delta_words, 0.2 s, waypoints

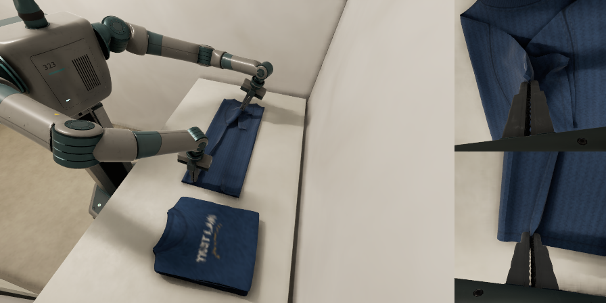R -119 797 522, -10 99 3, 95 11 -28, 4. L 116 762 987, -31 95 9, 91 33 -27, 3. Base. Camera 839, 3 76 65, 100 -4 0

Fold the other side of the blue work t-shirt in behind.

R right 6 down 12 near 1 tipright 1 close 2 L right 20 down 25 near 5 tipleft 1 close 3 B501500500
